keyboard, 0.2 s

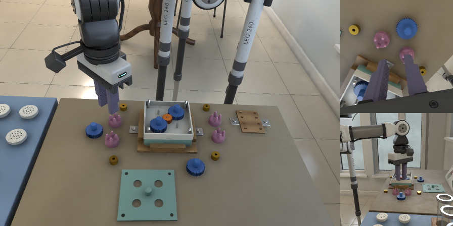R -101 397 430, 2 100 0, -74 1 68, 24. Base. Camera 489, 6 69 72, 100 -8 0

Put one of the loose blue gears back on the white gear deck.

> a28 f17 s3
